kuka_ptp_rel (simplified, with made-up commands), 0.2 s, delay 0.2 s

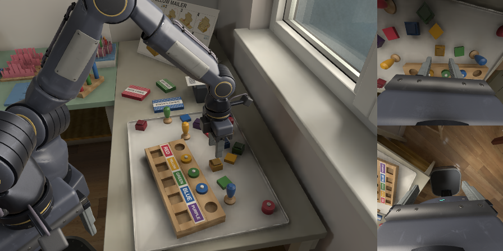R joints -58 35 -19 92 -5 68 43, 373 56 251, 0 0 -100, 0 -100 0, 110. L joints 29 26 -26 95 -2 46 7, 334 543 93, 0 0 -100, 84 -55 0, 44. Torso joints 484. Base. Camera 680 20 688, -50 59 -63, 77 64 -2

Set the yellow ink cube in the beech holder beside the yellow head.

; hold
